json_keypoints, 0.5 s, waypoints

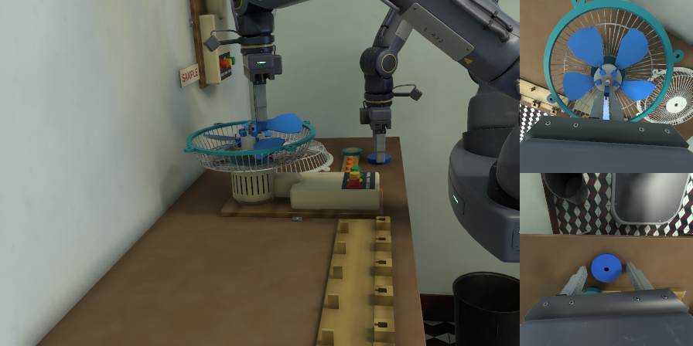R 318 -273 23, 0 0 -100, -10 99 0, 73. L 544 10 190, 1 2 -100, 34 -94 -2, 9. Base. Camera 311 1009 407, 23 -92 -31, -97 -21 -8
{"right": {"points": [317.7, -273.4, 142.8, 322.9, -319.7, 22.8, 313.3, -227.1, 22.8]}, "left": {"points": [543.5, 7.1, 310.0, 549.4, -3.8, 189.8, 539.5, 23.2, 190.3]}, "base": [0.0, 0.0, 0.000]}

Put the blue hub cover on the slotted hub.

{"right": {"points": [318.5, -272.6, 136.8, 321.8, -308.0, 16.8, 314.2, -237.4, 16.8]}, "left": {"points": [543.7, 6.7, 285.2, 549.1, -3.2, 165.0, 540.0, 21.8, 165.5]}, "base": [0.0, 0.2, 0.000]}
